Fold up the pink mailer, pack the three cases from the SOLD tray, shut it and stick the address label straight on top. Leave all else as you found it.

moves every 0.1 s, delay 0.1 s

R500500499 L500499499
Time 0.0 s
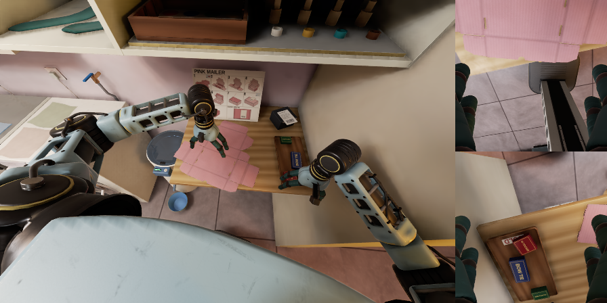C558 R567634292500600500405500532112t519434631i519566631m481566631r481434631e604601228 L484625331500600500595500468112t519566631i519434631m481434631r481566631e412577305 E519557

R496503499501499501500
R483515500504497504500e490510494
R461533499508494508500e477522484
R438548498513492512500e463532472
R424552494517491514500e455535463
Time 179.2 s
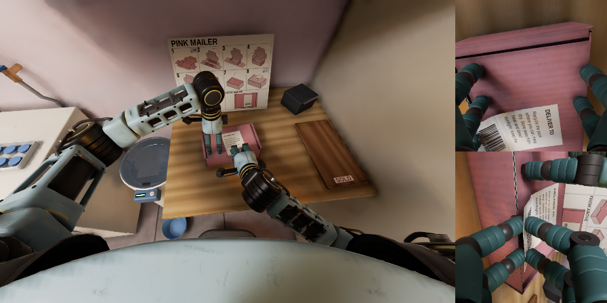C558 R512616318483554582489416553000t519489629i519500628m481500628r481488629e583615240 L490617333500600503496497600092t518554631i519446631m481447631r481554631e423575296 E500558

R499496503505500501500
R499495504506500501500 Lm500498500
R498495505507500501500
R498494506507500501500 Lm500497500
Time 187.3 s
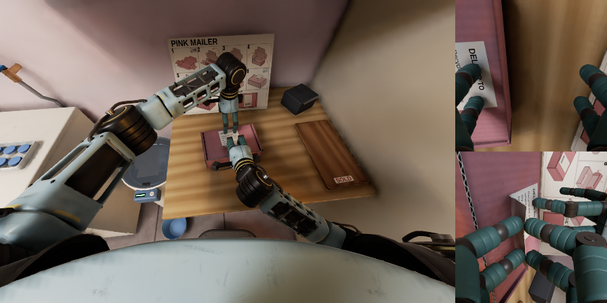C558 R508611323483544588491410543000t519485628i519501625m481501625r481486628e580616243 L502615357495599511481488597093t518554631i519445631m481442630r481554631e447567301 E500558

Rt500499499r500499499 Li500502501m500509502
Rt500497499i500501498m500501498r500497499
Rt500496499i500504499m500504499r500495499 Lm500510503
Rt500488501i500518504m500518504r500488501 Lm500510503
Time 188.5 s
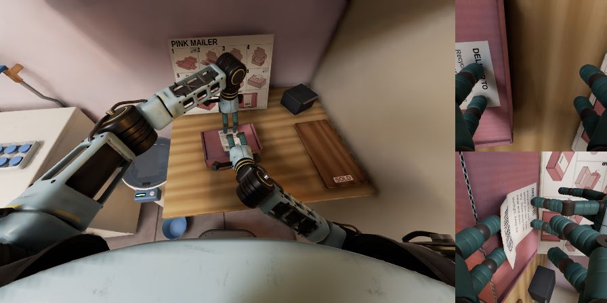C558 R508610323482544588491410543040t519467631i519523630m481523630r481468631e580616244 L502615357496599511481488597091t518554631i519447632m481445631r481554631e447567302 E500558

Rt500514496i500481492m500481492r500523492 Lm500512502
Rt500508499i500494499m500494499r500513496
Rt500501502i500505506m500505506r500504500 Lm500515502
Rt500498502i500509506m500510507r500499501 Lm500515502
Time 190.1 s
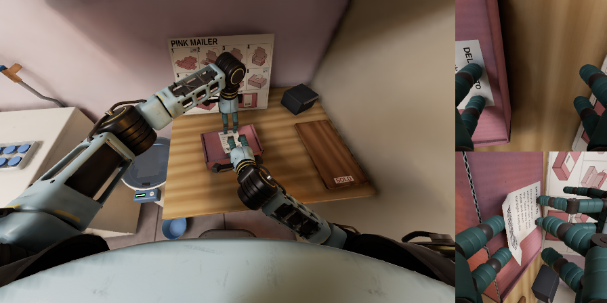C558 R509610320483549586490413548042t519465631i519523630m481523630r481468631e580616242 L502615356497599510481489598092t518554631i519446631m481443631r481554631e446567300 E500558

R501497487i500506501m500506501 Lm500521502
Rr500502501 L498506501
Rt500497500r500506501
Rt500507501i500501500m500501500r500507501 Li500500501
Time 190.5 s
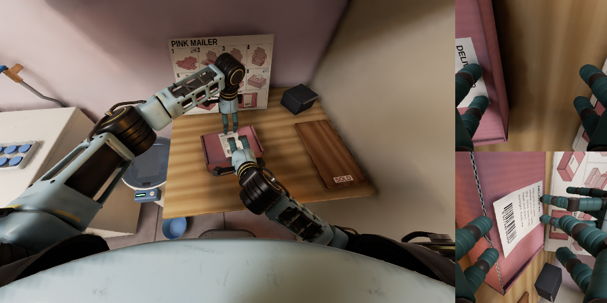C558 R509609316482552584489415551063t519455630i519534631m481535631r481457630e580616242 L502615357497599511480489597092t518554631i519446631m481447631r481554631e446568302 E500558

R500500501t500510501 Lm500518503
Ri500501500
R501501499499500500500i500494500m500494500r500506500 Lm500517503
R505507489496499499500t500512500i500488500m500488500r500512500
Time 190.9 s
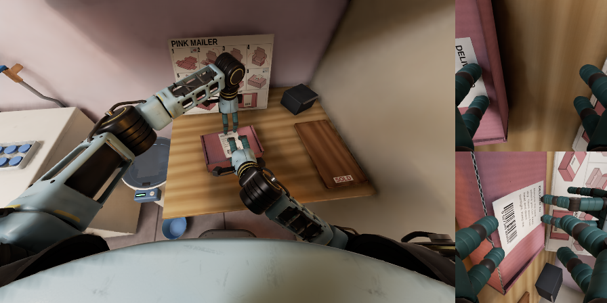C558 R509609316482553583489415551056t519463631i519535631m481535631r481464631e579616242 L502615357497599510480489597093t518554631i519445631m481447631r481554631e446567301 E500558

R509513480493498498500t500512500r500512500 Li500501500
R509513479492498498500t500511500i500495500m500495500r500505500 Lm500516502
R506510486t500505500i500496500m500496500r500505500
Ri500495499m500494499r500506499
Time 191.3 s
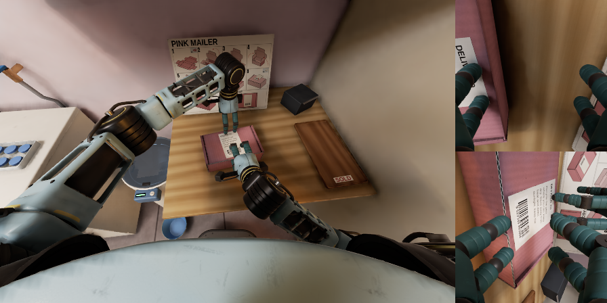C558 R511612312482557580487418555035t519474631i519525631m481525631r481474631e582616239 L502615357497599510480489597092t518554631i519446631m481447631r481554631e446567301 E500558

Rt500507498i500486496m500485496r500515496 Li500501500
Rt500503500i500495499m500495499r500505499
Rt500500501i500502501m500503501r500498501 Lm500515502
Rt500497501m500507502
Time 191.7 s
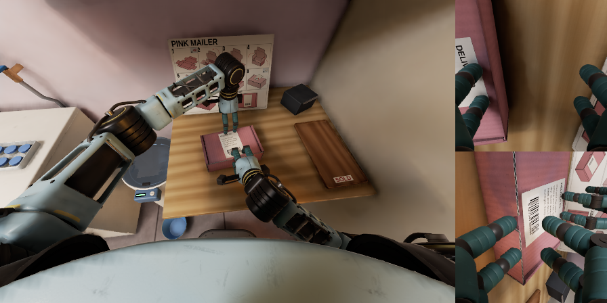C558 R512613310482559579486419558020t519480630i519516629m481516629r481483629e583615238 L502615357497599510480489597092t518554631i519446631m481447631r481554631e446567301 E500558

Rr500495501
hold
Rm500501500
Ri500501500
Lm500514502
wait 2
R502509496492499498500e500500503
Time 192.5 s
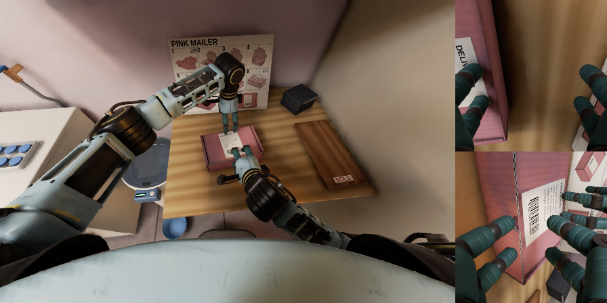C558 R512613310482559579486419558029t519477631i519523631m481523631r481477631e583615238 L502615357497599510480489597092t518554631i519446631m481447631r481554631e446567301 E500558

R505518491485498496500e498501504
R506526489478498495500e494502505 Lm500513502
R506529489477498495500
R503528494479499495500
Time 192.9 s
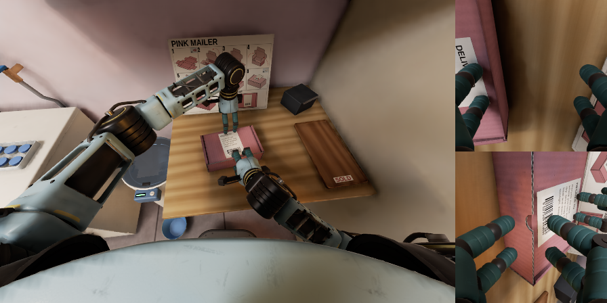C558 R513617308483568571483427566030t519477631i519523631m481523631r481477631e582615239 L502615357497599510480489597092t518554631i519446631m481447631r481554631e446567301 E500558

R501525499483499496500 L498506501
R500517502488499497500 L499506495i500500499
L501507487503499502500
L502507480503498501500i500499500m500512502
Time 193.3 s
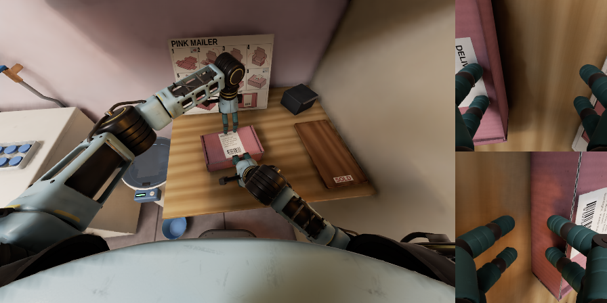C558 R514625306485581557480441578030t519477631i519523631m481523631r481477631e579616240 L502615357497599511480489597092t518554631i519446631m481447631r481554631e446568301 E500558

R499501500 L503507476m500508501
L503507474503498502500m500502501
L504507474502498502500m500493501
L504506473m500485501
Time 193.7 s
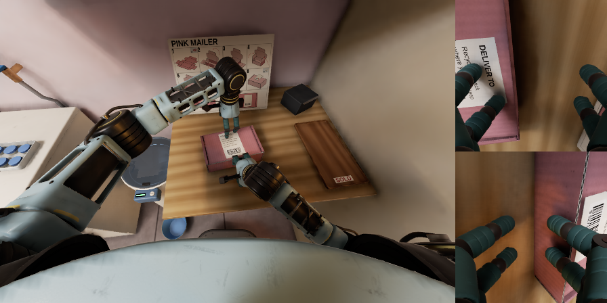C558 R514626306485583554479444580030t519477631i519523631m481523631r481477631e579616240 L503615350498599512478488597092t518554631i519446631m481466632r481554631e442570300 E500558

L504507472m500480500
Rm500501500 L504507472501499501500m500476499
L504507472501499501500m500472498
L504506472501498501500i500498500m500470497
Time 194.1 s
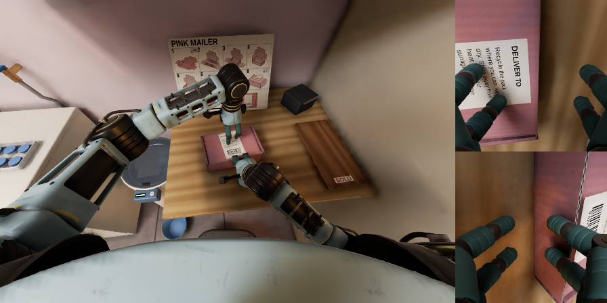C558 R514626306485583554479444580029t519477631i519523631m481522631r481477631e579616240 L505615342497599513477487596091t518554631i519447631m481465632r481554631e440572299 E500558

L504506473i500499500m500470495
L503506479m500472494
Lm500478494
Rm500502500 Lm500501500
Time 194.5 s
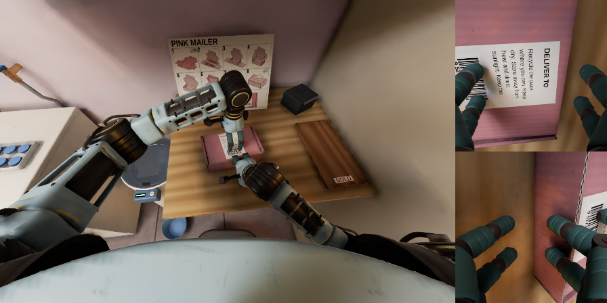C558 R514626306485583554479444580029t519477631i519523631m481522631r481477631e579616240 L506616336497599512475487596090t518554631i519447631m481443631r481554631e438574298 E500558

Li500493499m500512503
Li500492499m500515504
L499505498i500490499
Li500489499
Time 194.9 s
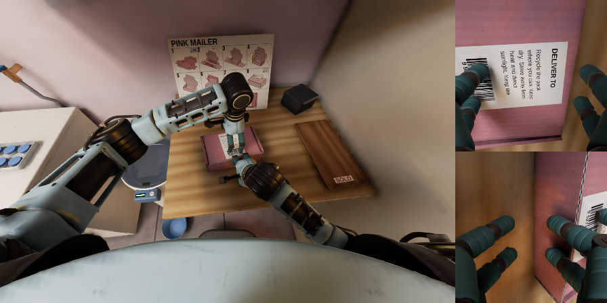C558 R514626306485583554479444580029t519477631i519523631m481523631r481477631e578616240 L506616334496599512475488596086t518554631i519452631m481441630r481554631e438575298 E500558

Rm500502501 Li500488499
Li500487498
Lm500502500
R500500499 Li500488498
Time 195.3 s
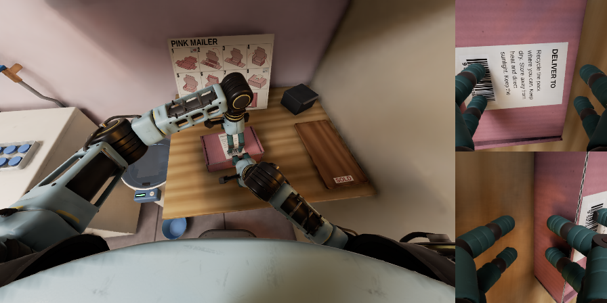C558 R514626306485583554479444580029t519477631i519523631m481523631r481477631e579616240 L506616334496599512475488596089t518554631i519449631m481445631r481554631e438575298 E500558

Li500497500
Li500504501
Li500507501
Li500508501m500502501
Li500507501
Li500507501m500502502
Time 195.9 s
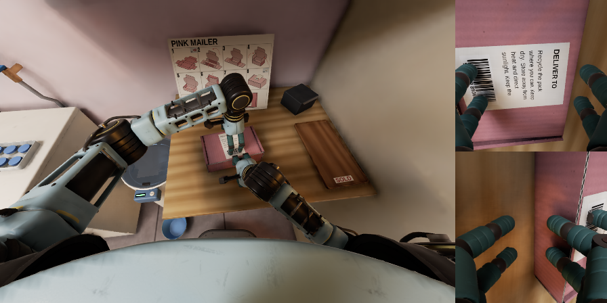C558 R514626306485583554479444580029t519477631i519523631m481523631r481477631e579616240 L506616334497599512475488596096t518554631i519441630m481446630r481554631e438575298 E500558

Li500507501
R500499499t500495500i500505500m500507500r500495500 L498504503
R500499497m500508500 L496504509502500500500
R501499496499500499500m500509500 L495504515503500499500i500503501m500502501
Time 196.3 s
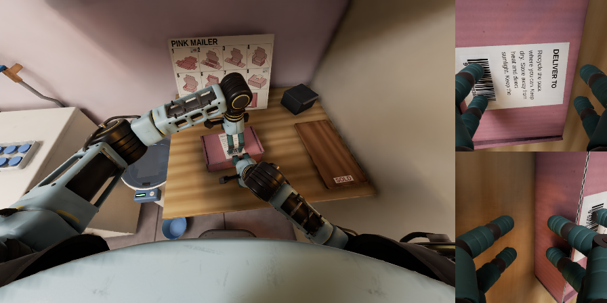C558 R514626306485583554479444580033t519475631i519525631m481524631r481475631e579616240 L506616334497599512475488596090t518554631i519447631m481445631r481554631e438575298 E500558

R501498496m500508500 L493504520
R500498496498500499500 L493503524m500506501
R500498496 L492503525
R500499496m500502500 L492501524502500501500i500508502m500507501
